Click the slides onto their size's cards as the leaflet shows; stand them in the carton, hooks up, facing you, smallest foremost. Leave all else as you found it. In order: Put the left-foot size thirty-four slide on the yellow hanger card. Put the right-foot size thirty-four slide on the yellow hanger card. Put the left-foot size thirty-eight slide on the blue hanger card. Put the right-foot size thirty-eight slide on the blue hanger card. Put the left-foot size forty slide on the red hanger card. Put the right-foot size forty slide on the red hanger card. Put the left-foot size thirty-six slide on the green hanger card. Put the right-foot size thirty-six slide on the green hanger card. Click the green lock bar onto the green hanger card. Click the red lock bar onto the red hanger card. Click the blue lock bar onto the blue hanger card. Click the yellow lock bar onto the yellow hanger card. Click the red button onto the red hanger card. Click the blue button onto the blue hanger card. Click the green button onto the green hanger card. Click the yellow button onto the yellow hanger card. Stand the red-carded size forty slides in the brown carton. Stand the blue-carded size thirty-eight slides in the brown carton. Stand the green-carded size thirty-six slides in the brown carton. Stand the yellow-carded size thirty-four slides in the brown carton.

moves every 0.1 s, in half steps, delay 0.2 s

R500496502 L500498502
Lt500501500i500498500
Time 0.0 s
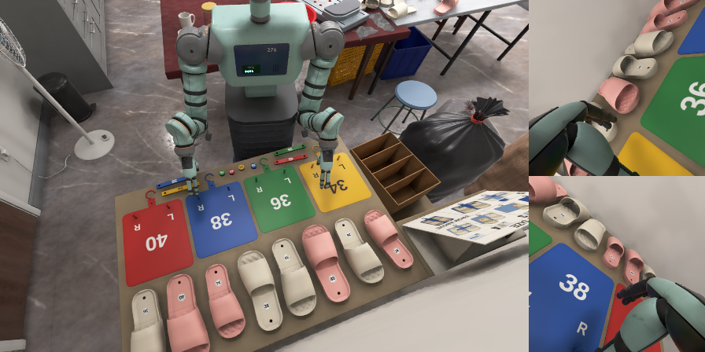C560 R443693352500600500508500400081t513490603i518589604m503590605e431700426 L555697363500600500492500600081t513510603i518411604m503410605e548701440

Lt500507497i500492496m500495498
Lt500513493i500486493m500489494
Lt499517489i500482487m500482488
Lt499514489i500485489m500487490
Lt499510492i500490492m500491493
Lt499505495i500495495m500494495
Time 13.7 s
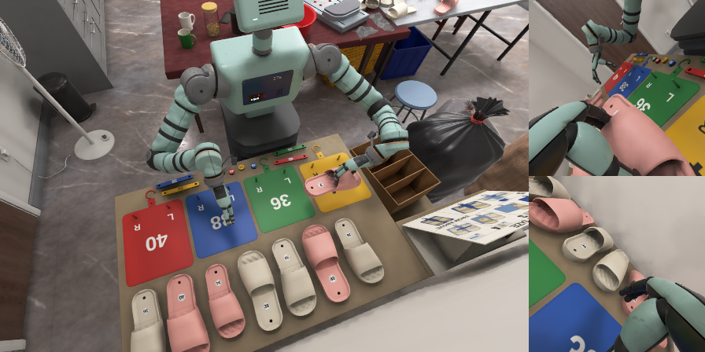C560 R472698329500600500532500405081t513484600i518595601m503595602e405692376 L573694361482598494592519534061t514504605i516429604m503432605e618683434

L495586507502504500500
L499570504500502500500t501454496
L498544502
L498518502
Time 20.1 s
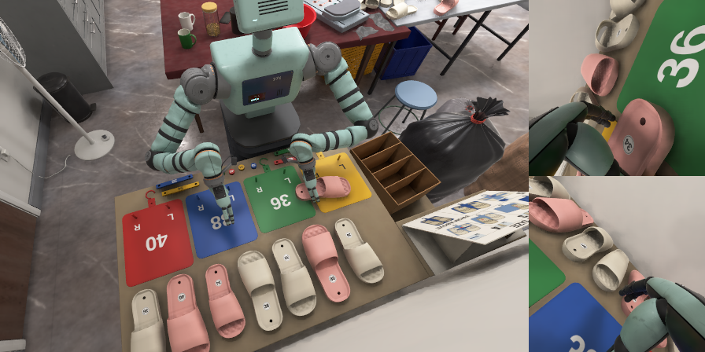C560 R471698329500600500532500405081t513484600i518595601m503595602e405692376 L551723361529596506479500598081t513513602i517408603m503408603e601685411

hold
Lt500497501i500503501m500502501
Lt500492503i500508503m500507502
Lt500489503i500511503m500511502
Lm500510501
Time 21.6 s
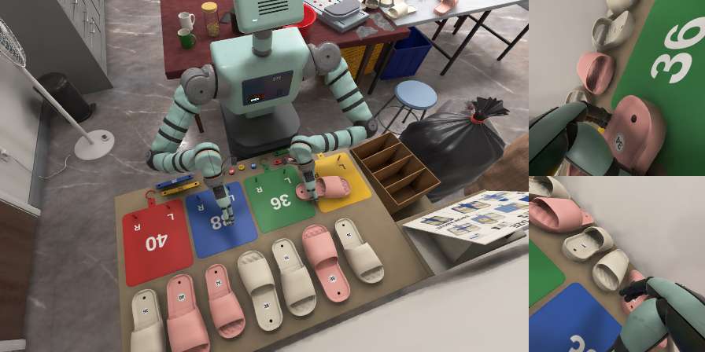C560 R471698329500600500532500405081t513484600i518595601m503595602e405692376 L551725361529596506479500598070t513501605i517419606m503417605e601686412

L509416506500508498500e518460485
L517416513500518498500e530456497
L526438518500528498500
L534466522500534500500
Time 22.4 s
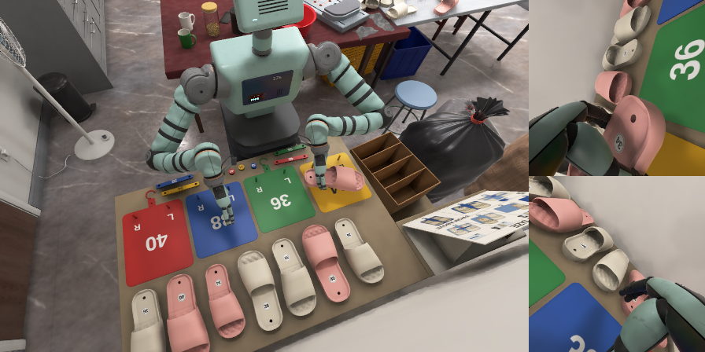C560 R471698329500600500532500405081t513484600i518595601m503595602e405692376 L558705365529596497506501600070t513501605i517419606m503417605e614676419

L535496526500536500500
L536498528500536500500
L534498528502536500500
L534498530502536500500
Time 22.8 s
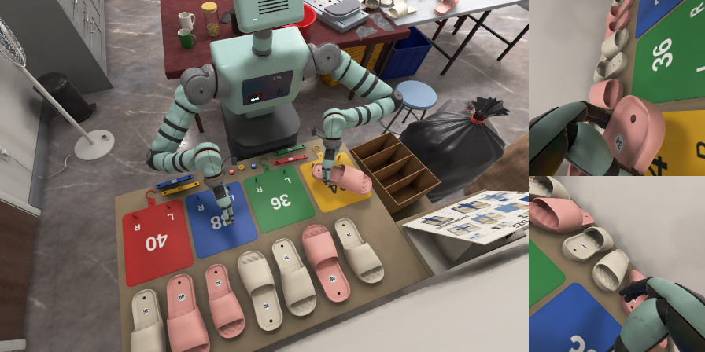C560 R471698329500600500532500405081t513484600i518595601m503595602e405692376 L566705370528595489533501594070t513501605i517419606m503417605e625671435

L532498531500536500500
L532498533500536500500
L533498535500536500500
L533498537500536500500
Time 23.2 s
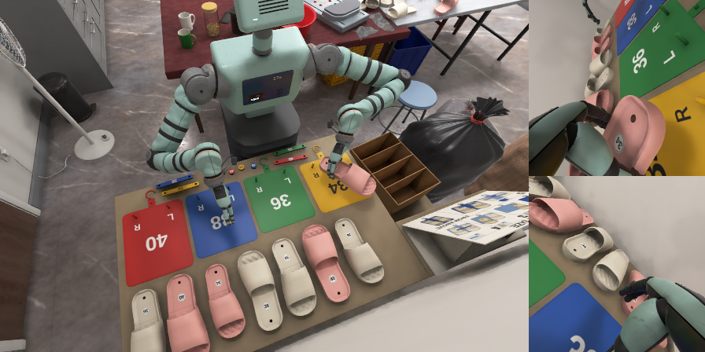C560 R472698329500600500532500405081t513484600i518595601m503595602e405692376 L573705376524595482558500581070t513501605i517419606m503418605e632660451

L531498537500536500500t501455493
L531498537502536500500
L531498537502536500500
L531500535500534500500
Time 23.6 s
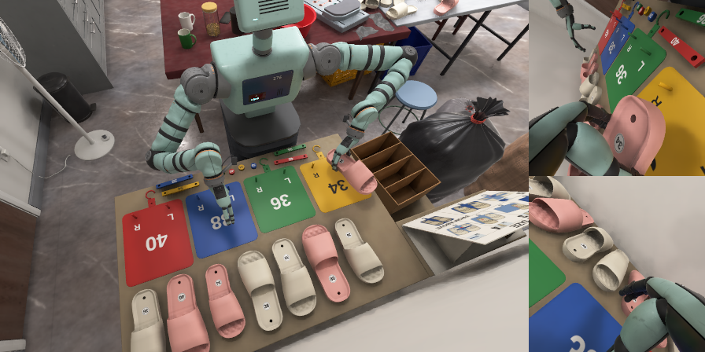C560 R472698330500600500532500405081t513484600i518595601m503595602e405692376 L580705383519595476578500562070t513501605i517419606m503418605e633645464

L526518530500530500500
L520536523500522500500
L511538514500512500500
L503532508
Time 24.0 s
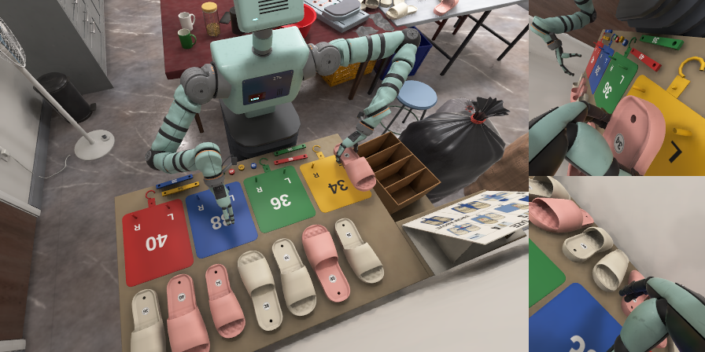C560 R471698330500600500532500405081t513484600i518595601m503595602e405692376 L587707390512595472592500540070t513501605i517419606m503418605e632635470

L498516502
hold
L498498502
hold
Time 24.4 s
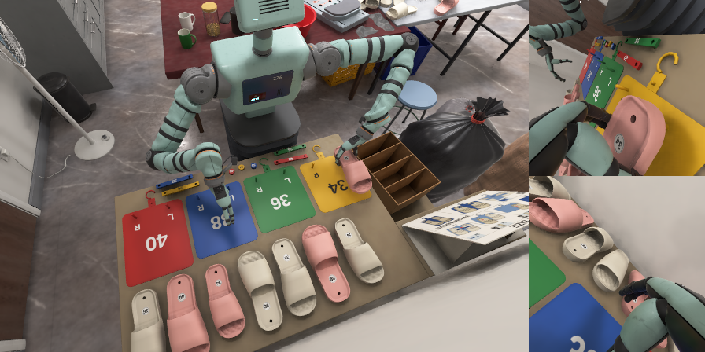C560 R472698329500600500532500405081t513484600i518595601m503595602e405692376 L588714392511595471594500535070t513501605i517419606m503418605e632640470

hold
L500502502
L502506502
L502510502
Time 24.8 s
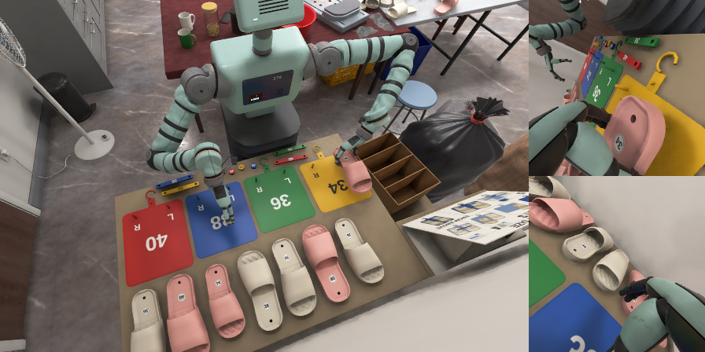C560 R472698330500600500532500405081t513484600i518595601m503595602e405692376 L588714392511595471594500535070t513501605i517419606m503418605e632640470

L498510502
hold
L498500502
hold
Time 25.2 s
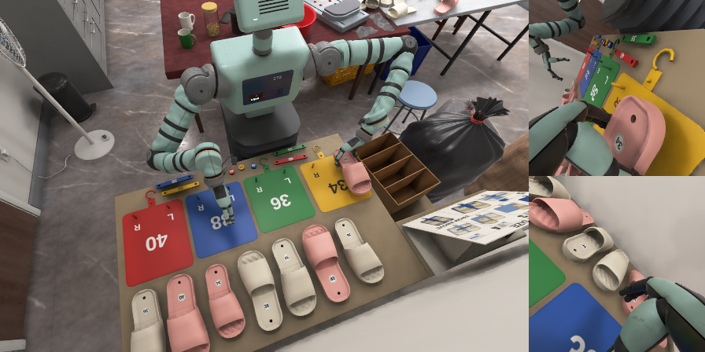C560 R472698329500600500532500405081t513484600i518595601m503595602e405692376 L588717392511595471594500535070t513501605i517419606m503418605e633642470

hold
L498516500
L498534500
L500536502
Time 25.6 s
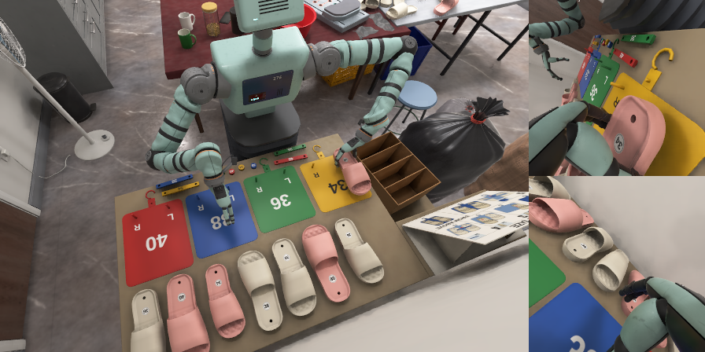C560 R472698330500600500532500405081t513484600i518595601m503595602e405692376 L588718392511595471594500535070t513501605i517419606m503418605e633642470

L500532502
L498528502
L499526504t503454493m501517499
L500526502502502500500
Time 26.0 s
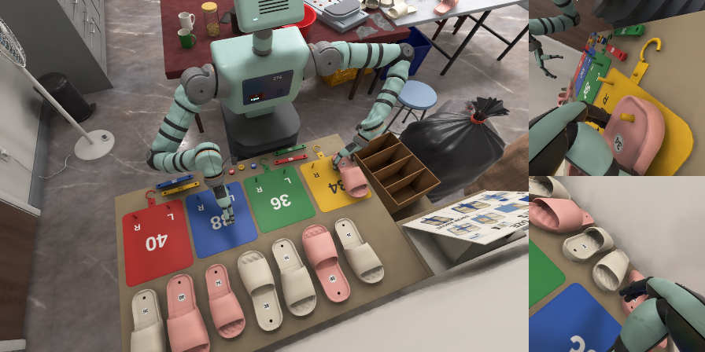C560 R472698330500600500532500405081t513484600i518595601m503595602e405692376 L588725392511595471594500535071t512502605i517419606m503418605e633648469

L502522500
L502512500
L502502500
L502492500
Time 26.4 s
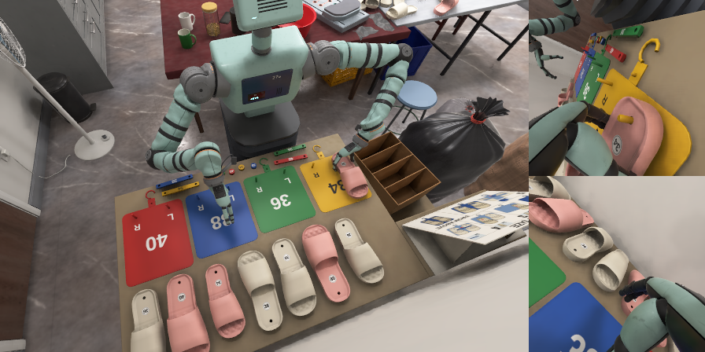C560 R471698330500600500532500405081t513484600i518595601m503595602e405692376 L588726392510595471594501535070t510502604i515420606m502418605e633650469

L500484502
L498484502
hold
L498494502
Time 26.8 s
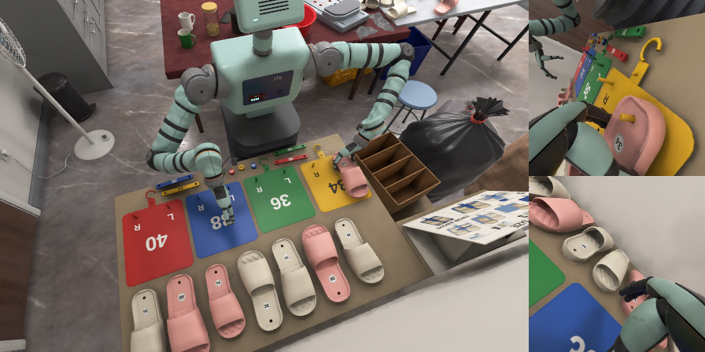C560 R472698329500600500532500405081t513484600i518595601m503595602e405692376 L588724392510595472594500535070t513502605i517420606m504418605e633648469

hold
hold
hold
L498502502t501476500i500515501m500508500
L498506502t500501500i500501500m500501500
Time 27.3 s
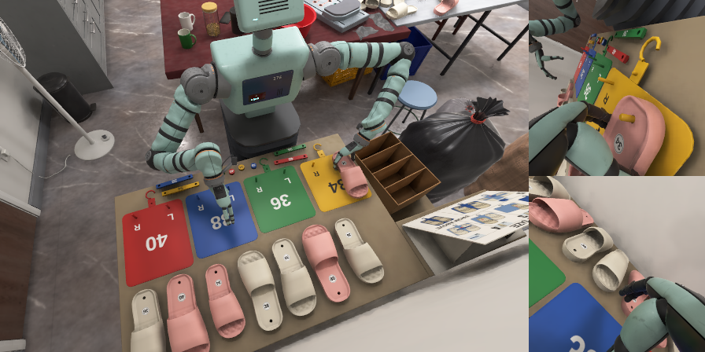C560 R472698329500600500532500405081t513484600i518595601m503595602e405692376 L588724392511595472594500535070t513502605i517420606m504418605e633647469

L498504502i500499500m500499500
Lt500501500i500499500m500498500
Lt500500501i500498500m500498500
Lt500501500i500498500m500497500
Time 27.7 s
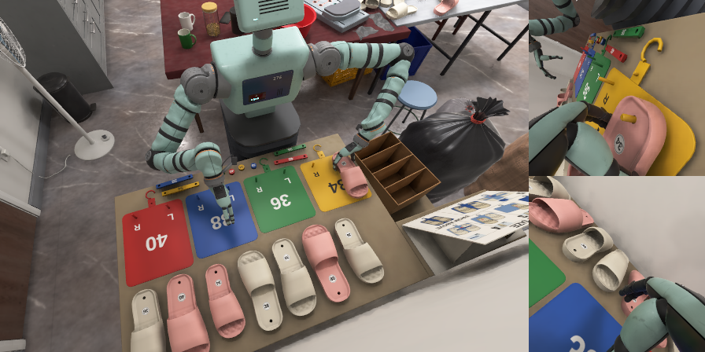C560 R472698330500600500532500405081t513484600i518595601m503595602e405692376 L588725392510595472594500535075t513505604i518418605m504417605e633648469

Lt500506499i500493499m500494500
Lt500506498i500493498
Li500495499
Li500499500
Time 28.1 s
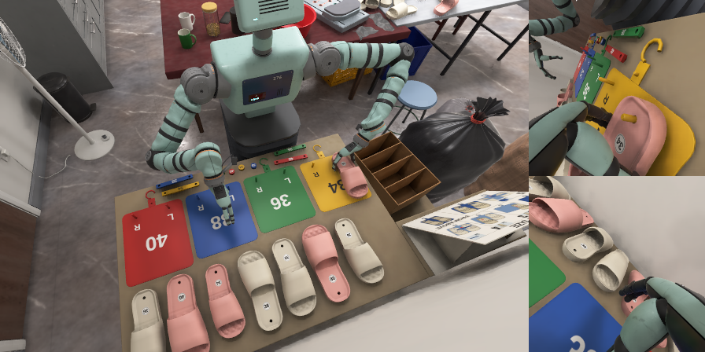C560 R472698330500600500532500405081t513484600i518595601m503595602e405692376 L588725392511595472594500535081t513508604i518413605m504412605e633648469

R515498495t500495498i500504497m500505498 L500486500t500501500
R544502486498500498500 L500462502
R571504477496498499500t500496498m500504498 L500438502t500499500
R590504472493498497500 L498422500
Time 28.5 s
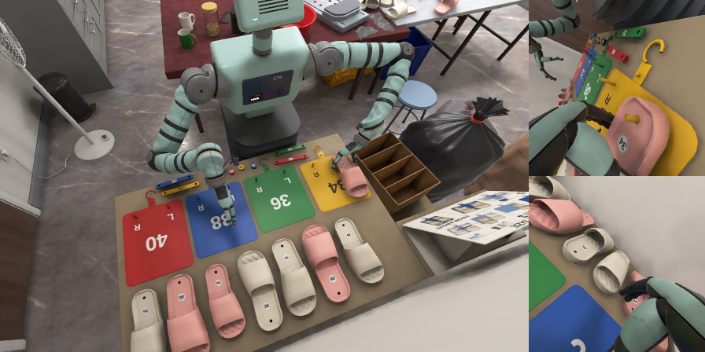C560 R474698328500600500532500405081t513482600i518596600m503597601e406692375 L588723392511595472594500535081t513512603i518410604m504410605e633647469

R598504470493500497500t499500499 L501418492
R600504468493500497500t500500499 L508420476
R600504468491500496500 L510434464
R600504468491500496500 L513454457
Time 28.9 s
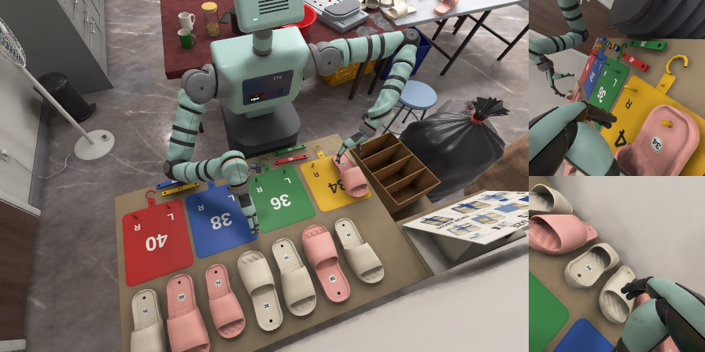C560 R494700322501600496533496406081t512480598i518599598m503599600e422693367 L589706391511595472594500535081t513511603i518411604m504410605e632636471

R600504470493498495500 L510474466
R602504469493498495500 L503488485
R600504468491500496500
R598504468491500496500
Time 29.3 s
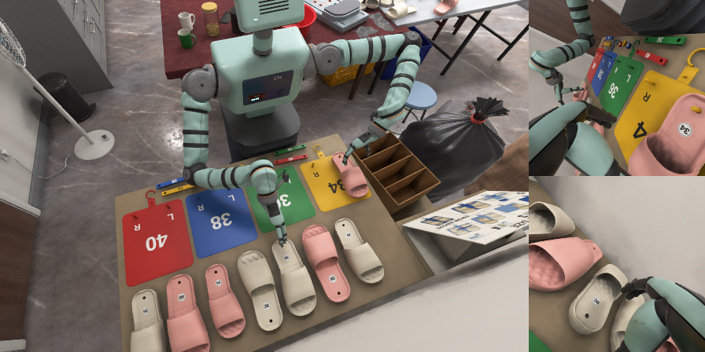C560 R517702314503600492533491406081t513480597i518599598m503599600e441692361 L592698383510595472594500535081t513511603i518411604m504410605e633636467

R598504470491498496500
R600504468491498496500
R590504470493500495500
R575506474493500497500
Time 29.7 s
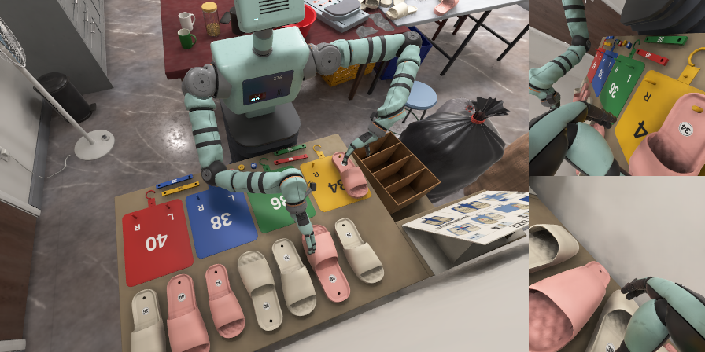C560 R539703307504599487533486407081t513480597i518599598m503599600e459686358 L592698383511595472594500535081t513511603i518411604m504410605e633636467

R550506485493498497500
R521500494
hold
hold
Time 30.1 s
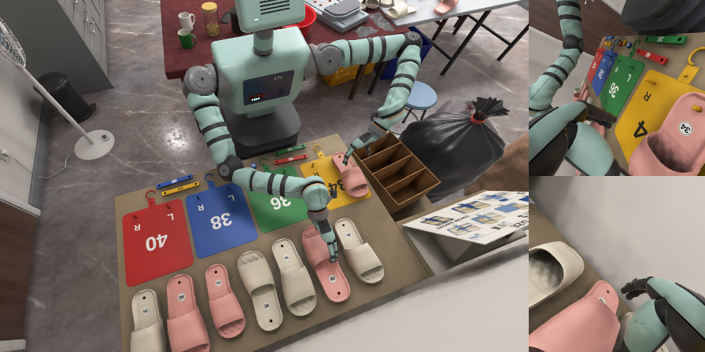C560 R554705302505598483533483407081t513480597i518599598m503599600e474678358 L592698383510595472594500535081t513511603i518411604m504410605e633636467

hold
hold
R498520502500502500500
R498542502
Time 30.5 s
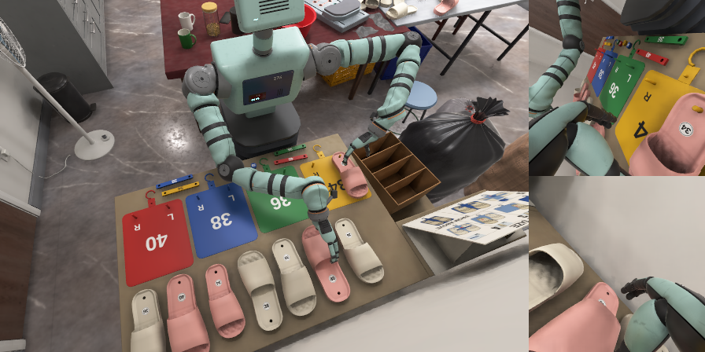C560 R554705302506598483533482407081t513480597i518599598m503599600e474678358 L592698383511595472594500535081t513511603i518411604m504410605e633636467

R496544501
R496534501 L498496500
R496518503
hold
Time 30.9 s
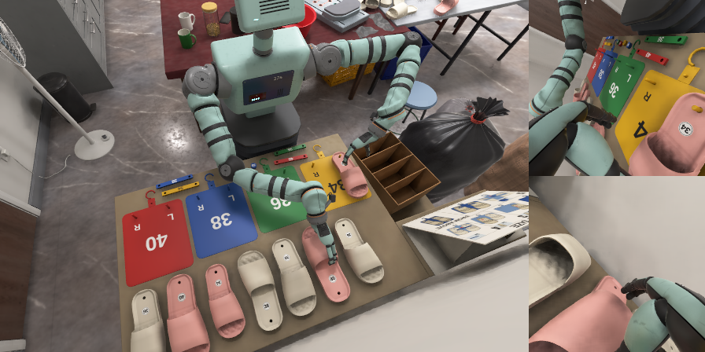C560 R554714301506598483532482407081t513480597i518599598m503599600e474681359 L592698383511595472594500535081t513511603i518411604m504410605e633636467

hold
Rt500501501i500497502m500496502
Rt500507505i500492505m500491505
Rt500511506i500488506m500487505
Ri500487505m500488503
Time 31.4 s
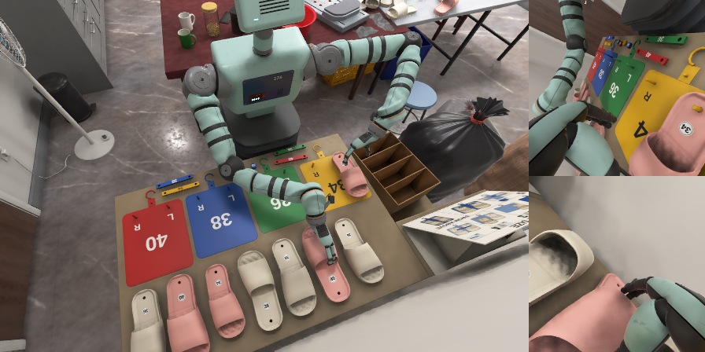C560 R554715302506598483533482407081t513480598i518598599m503598601e474682360 L592698383511595472594500535081t513511603i518411604m504410605e633636467

Rt500510503i500498501m500489501
Rt500502501i500501500m500489501
Rt500508503i500497501m500498501
Rt501525504i499482504m500494501
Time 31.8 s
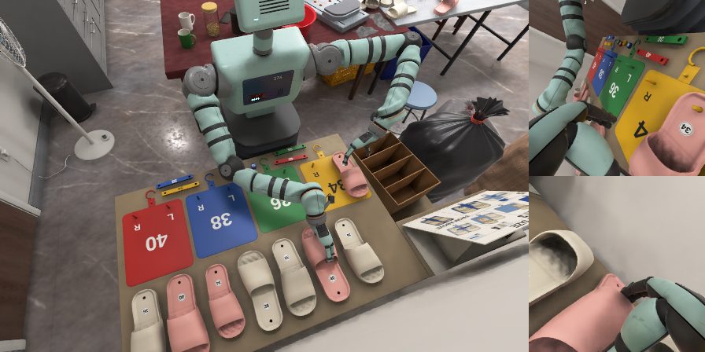C560 R554715302506598483532482407081t513488602i518591603m503584605e474681360 L592698383511595472594500535081t513511603i518411604m504410605e633636467

Rt502543502i499471504m500490500
Rt502548500i499470503m500486499
Rt502549499i499469503m500482498
Rt502549499i499468504
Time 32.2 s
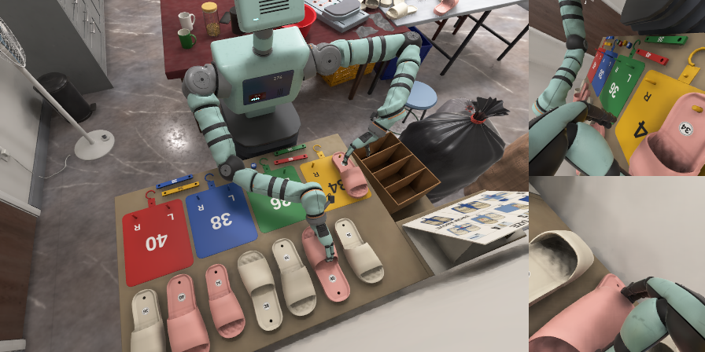C560 R554715302506598483533482407081t513490603i517588604m503582605e474681360 L592698383511595472594500535081t513511603i518411604m504410605e633636467

Rm500484499
hold
R498500500
R498496500
R498468500e498488490
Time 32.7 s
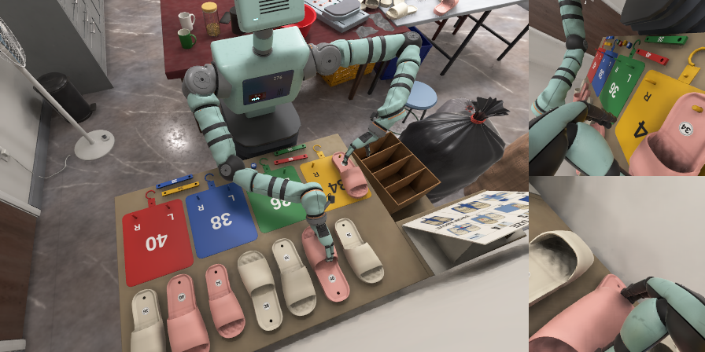C560 R554715302506598484533483407081t512490603i517589604m503581605e474681360 L592698383511595472594500535081t513511603i518411604m504410605e633636467

R496436501498500498500e498478486
R492412503498498498500e495474485
R485406509498492500500t503537491i500476498m500489498
R468424516498480500500t504533479i500470486m500475494
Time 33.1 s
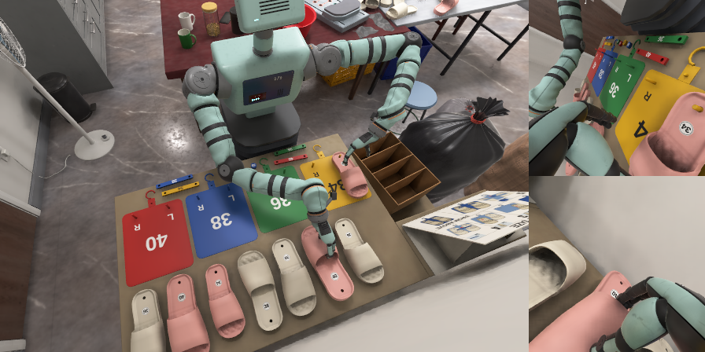C560 R554706302507598484533482407040t513517607i516570608m504569605e474679358 L592698383510595472594500535081t513511603i518411604m504410605e633636467

R453450523500470500500t504529479i500469484m501468493
R445474524500464500500t503519486i501477487m501474494
R445490524500464500500t498485508i503501502m501509504
R446496526500464500500t498486507i501501502m500513506
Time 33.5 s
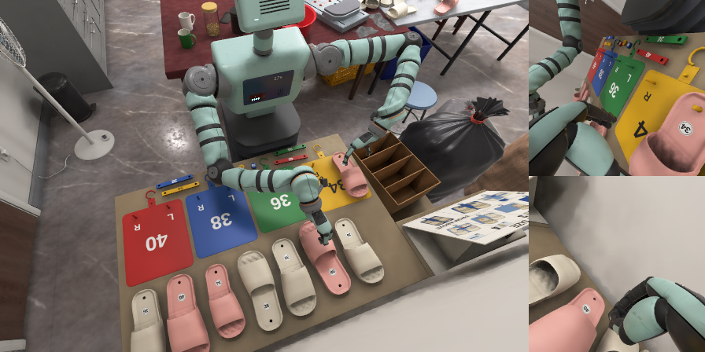C560 R547692305509598484548482414000t514545597i516550603m503542600e466677354 L592698383510595472594500535081t513511603i518411604m504410605e633636467

R446498526502462500500t498488507i501499502m500507506
R446498526502462500500t499496503i500497501m501499502
R451498523502468500500t500502501i500495500m501496500
R472498513502482500500t500504500i500493500m500495500
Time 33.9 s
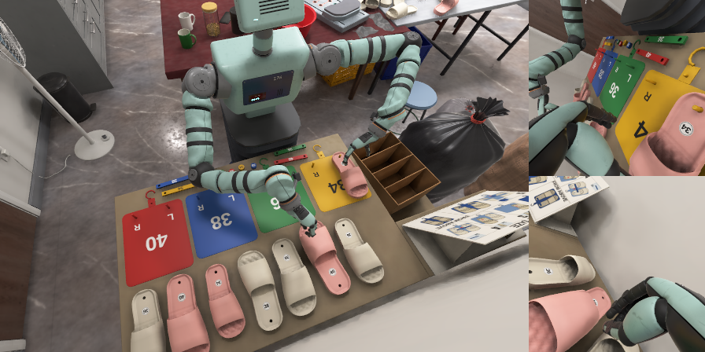C560 R536692311513598487570481431004t512533604i518550606m503549605e450681353 L592698383510595472594500535081t513511603i518411604m504410605e633636467

Ri500494499m500495500
Rt501503499i500495499m500499500
R504500501500502500500t501511496i499492497m500498498
R524512496500516500500t501496501i500508501m500513502
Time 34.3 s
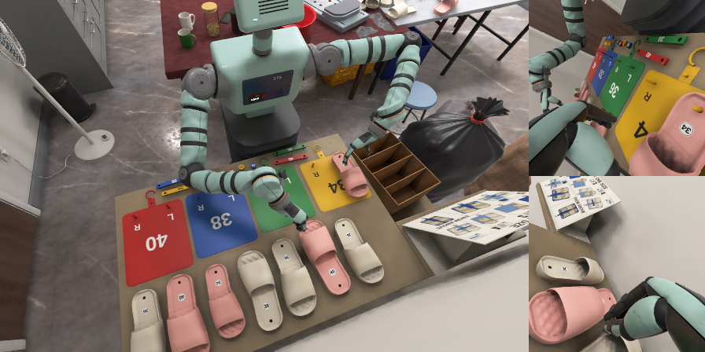C560 R531692313515598489577481439000t512535605i518544606m503543605e442682354 L592698383511595472594500535081t513511603i518411604m504410605e633636467

R544526486500532500500t499466501i502536500m500537501
R566536480500544500500t500448496i501549496m500550497
R575542478498550500500t498450493i500546492
R568542484498546500500t500468491i499527491
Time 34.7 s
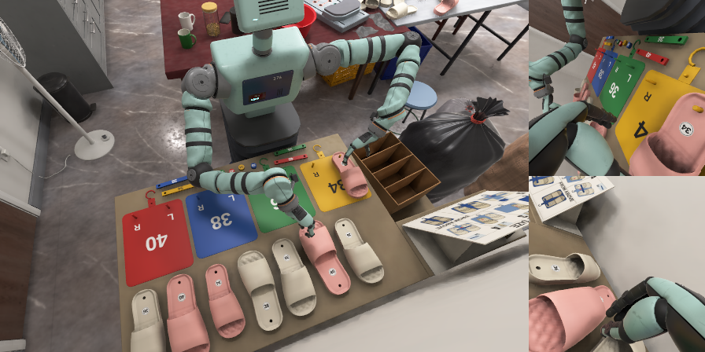C560 R538696310513598487566482427029t512522607i518562608m503565608e448683354 L592698383511595472594500535081t513511603i518411604m504410605e633636467

R549538489498536500500t501485494m500511495
R524522496496520499500
R506504499
R498498500
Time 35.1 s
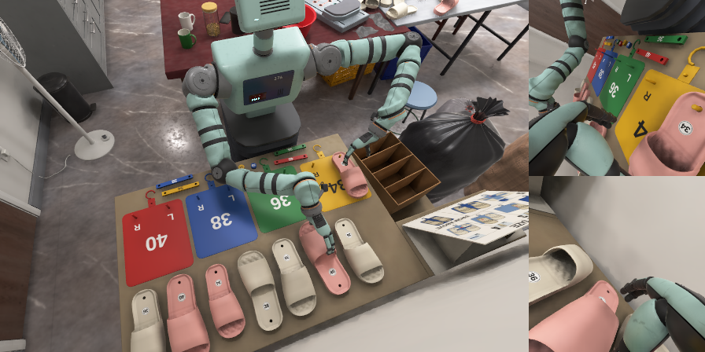C560 R551705307507598484542483411081t512481599i518598599m503596601e468683358 L592698383510595472594500535081t513511603i518411604m504410605e633636467

hold
hold
hold
hold
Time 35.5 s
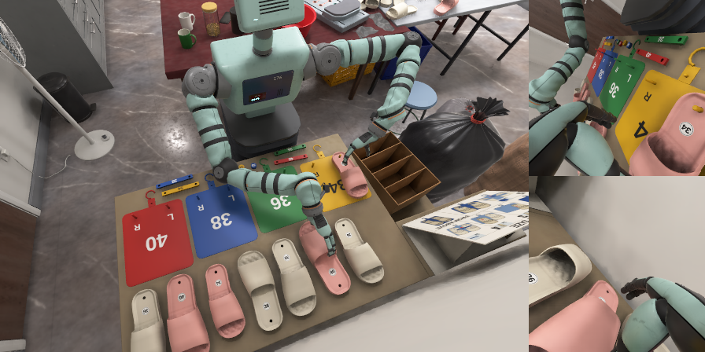C560 R551706306508598483541481411081t513480598i518599598m503599600e469683359 L592698383511595472594500535081t513511603i518411604m504410605e633636467

hold
hold
R500518500502500500500
R502540498
R502544500
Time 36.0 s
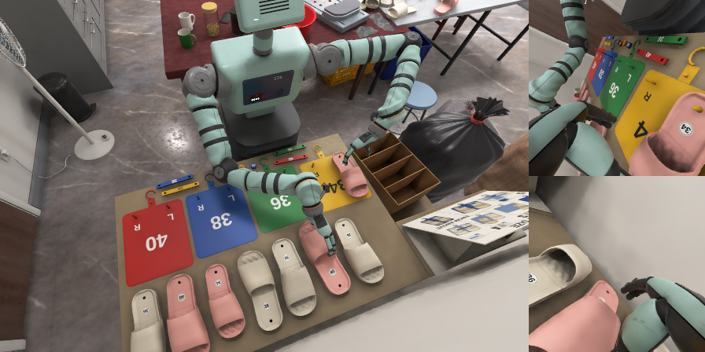C560 R552706306508598483541481411081t513480598i518599598m503599600e469684359 L592698383511595472594500535081t513511603i518411604m504410605e633636467

R498534500
R496518501
hold
hold
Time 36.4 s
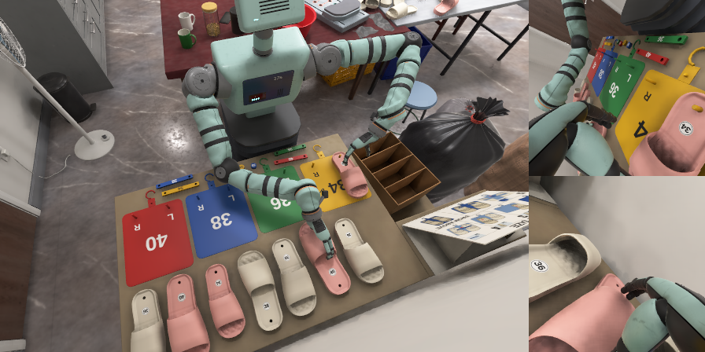C560 R552715306508598484541482411081t513480598i518599598m503599600e469686360 L592698383510595472594500535081t513511603i518411604m504410605e633636467

R498496502t500503501i500499501m500498501
Rt500509505i500493505m500492505
Rt500512506i500489507m500489506
Ri500487506m500489505
Rt500504502i500494502m500488502
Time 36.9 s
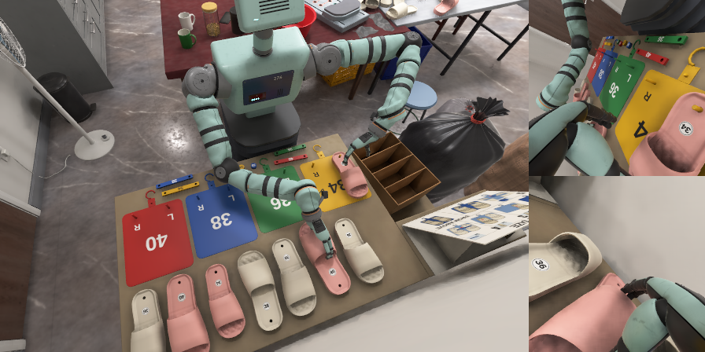C560 R552716306508598484541482411081t513484601i518596601m503595602e469686361 L592698383511595472594500535081t513511603i518411604m504410605e633636467

Rt500502501i500498501m500489501
Rm500489500
Rt500519504i499488503m500499500
Rt501537504i499475505m500496500
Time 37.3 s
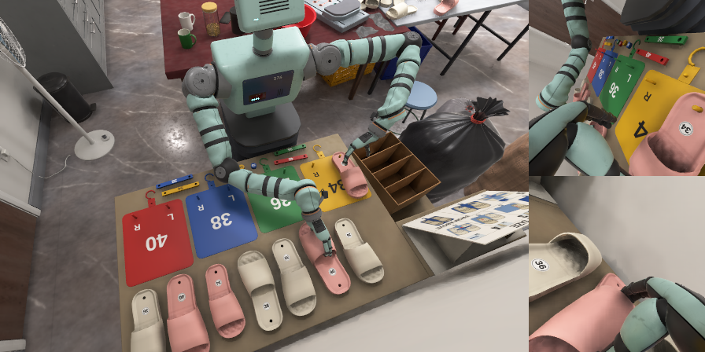C560 R552716306508598484541482411081t512486602i518593603m503582606e469686361 L592698383511595472594500535081t513511603i518411604m504410605e633636467

Rt502551501i499467504m500491500
Rm500488500
Rt502551499i499466504m500484499
Ri499467504
hold
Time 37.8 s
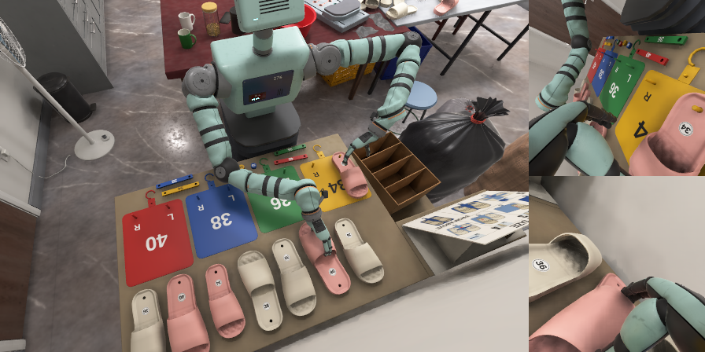C560 R552715306508598484541482411081t512490603i518589604m503581605e469686361 L592698383511595472594500535081t513511603i518411604m504410605e633636467

hold
R496468501
R496432501
R492408503498498500500e501470482
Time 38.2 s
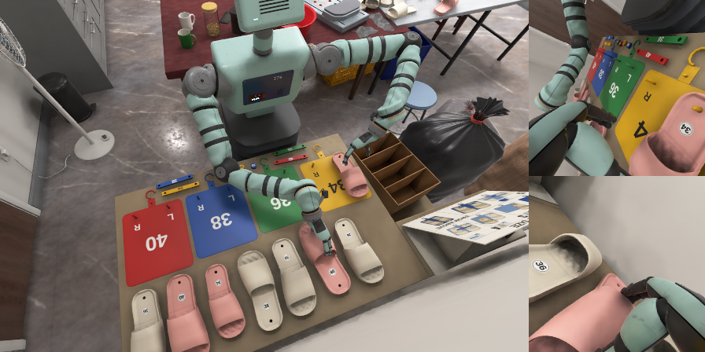C560 R552715306508598484541483410081t512489603i518589604m503580606e470686360 L592698383511595472594500535081t513511603i518411604m504410605e633636467

R485406509498492500500t503537490i500476497m500491498
R470422516498480498500t505535478i500467486m501476494
R455450522498468500500t504529478i499468483m501469493
R445474524500462500500t503519486i499476487
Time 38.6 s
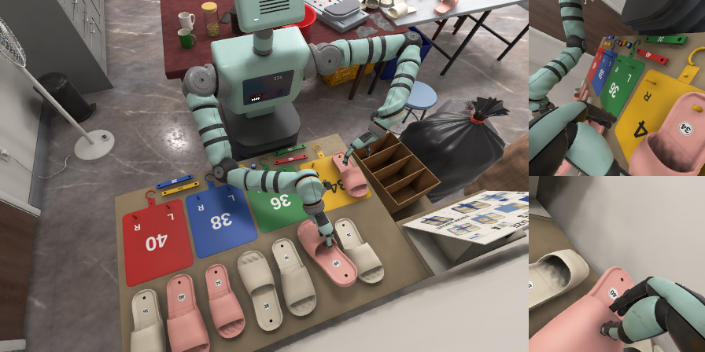C560 R551698307508598484544483412013t514537603i517558608m503566604e469681357 L592698383510595472594500535081t513511603i518411604m504410605e633636467

R445490524500462500500t498485507i499501502m499508504
R446496526500462500500t499487507i499502502m498508504
R448498528502462500500t499489506i500500501m498502503
R448498526502462500500t499496503i500497500m499498501
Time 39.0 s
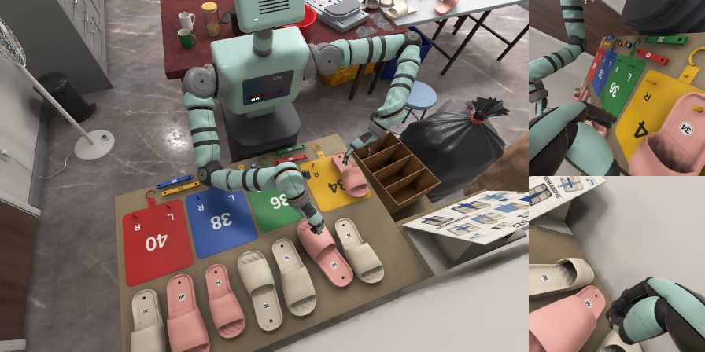C560 R541691312512598486565481426000t514544598i518548604m505544602e455683355 L592698383510595472594500535081t513511603i518411604m504410605e633636467

R451496521502466500500t500502501m500495500
R472496513t500504500i500496500m500495500
Rt500503500i500496500
Ri500496500m500496500
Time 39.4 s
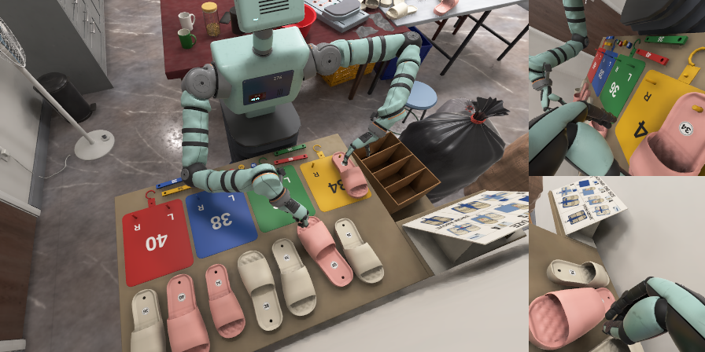C560 R530691317515598489582481447000t513534604i518547605m503547605e441684355 L592698383510595472594500535081t513511603i518411604m504410605e633636467

R496498499498498500500t500501500 L500498498t500503499i500496498m500496498
R473502485490490502500t500489502i501509503m500511503 L507498484493500497500t500506497i500494496m500494496
R448506469485482505500t500468501i502531502m500533503 L516496467485500495500m500495497
R427510454479476508500t500454497i500540499m500543500 L525496449478500492500i500495497
